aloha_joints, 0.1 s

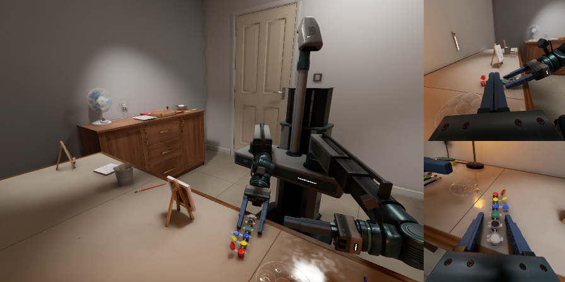R joints -33 50 50 -22 -25 -156, 675 185 761, 85 35 -39, 38 -92 0, 49. L joints 33 107 130 87 -100 90, 676 297 841, 38 -92 -5, -92 -38 0, 0. Torso joints 365. Camera 1102 464 1176, -68 -68 -29, -71 71 -2
[0.575, 0.107, 0.130, 1.519, -1.751, 1.564, 0.00, -0.569, 0.050, 0.050, -0.390, -0.434, -2.715, 0.61, 0.365]

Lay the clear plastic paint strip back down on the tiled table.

[0.574, 0.107, 0.130, 1.520, -1.751, 1.564, 0.06, -0.572, 0.047, 0.047, -0.452, -0.406, -2.653, 0.62, 0.365]
